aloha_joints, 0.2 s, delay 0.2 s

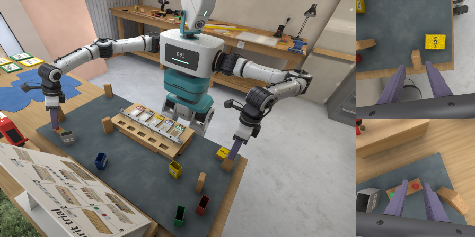R joints 92 26 -101 37 89 -75 42, 694 -356 912, 23 -13 -97, -50 -87 0, 35. L joints 121 76 -114 101 98 -94 -65, 420 432 983, 2 0 -100, -100 -2 -2, 46. Torso joints 346. Base. Camera 923 427 1512, -67 -35 -65, -52 85 8
[2.114, 1.321, -1.983, 1.765, 1.715, -1.642, -1.131, 0.36, 1.613, 0.446, -1.754, 0.640, 1.547, -1.305, 0.738, 0.27, 0.346, 0.000, 0.000, 0.000]

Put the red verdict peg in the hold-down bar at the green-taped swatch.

[2.109, 1.322, -1.985, 1.766, 1.713, -1.636, -1.131, 0.36, 1.592, 0.437, -1.800, 0.625, 1.581, -1.259, 0.737, 0.00, 0.348, 0.000, 0.000, 0.000]
